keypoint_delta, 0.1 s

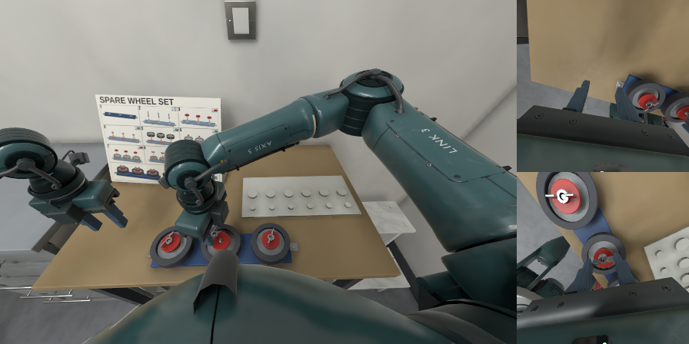R -106 384 189, 0 100 -1, 25 1 97, 38. L -350 369 201, 0 100 0, 99 0 13, 47. Base. Head -10 45. Camera 483, 0 70 71, 100 0 0

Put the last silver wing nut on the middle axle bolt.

R503501499502500510498500490 L500500500 B500500500
